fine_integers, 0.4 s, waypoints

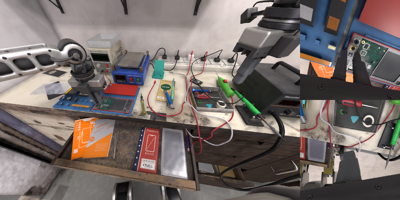R 330 -300 271, 0 0 -100, 17 -98 0, 0. L 462 175 113, -1 0 -100, -14 -99 0, 12. Base. Head -8 45. Camera 121 -11 431, 70 -10 -71, -14 -99 0
32996,-29996,27083,31266,2732,20,0,46227,17474,11295,31338,-2129,-106,1224,0,0,0,-1391,7849

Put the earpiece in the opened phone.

33001,-30040,27115,31284,2704,74,26,46224,17472,11992,31345,-2127,-117,1224,43,-11,-6,-1394,7818
